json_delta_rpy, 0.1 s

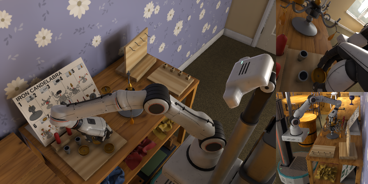R 523 294 49, 0 0 -100, -51 -86 0, 46, tips 21 32 176, 34 100 178, 9 99 178, -14 58 82, -30 58 74. Base. Camera -103 727 1154, 44 -53 -72, -76 -65 1

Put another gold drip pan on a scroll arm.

{"arm": {"position": {"x": 5.9, "y": -16.3, "z": 19.8}, "rotation": {"roll": 0.1, "pitch": 0.0, "yaw": 0.9}, "grip": 0.23, "ring": {"ring_x": -0.6, "ring_y": 1.4, "ring_z": -0.6}}}
